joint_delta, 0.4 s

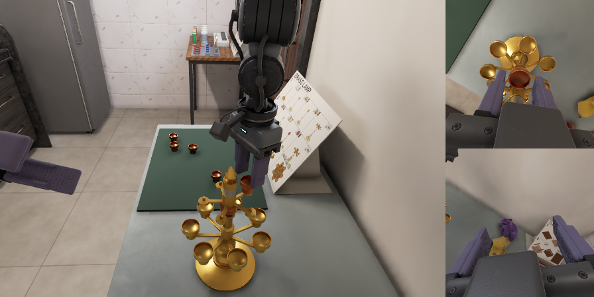R joints -38 12 3 134 -22 -11 -40, 398 -170 430, 89 42 -17, 38 -48 79, 94. L joints 86 21 -125 86 -53 -1 -139, 478 144 250, -1 0 -100, 90 -43 -1, 41. Torso joints 725. Base. Camera 651 -263 597, -42 72 -55, 85 52 3

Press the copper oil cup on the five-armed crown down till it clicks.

R500500500497500503498500 L491505514497492492492476 T502 B500500500
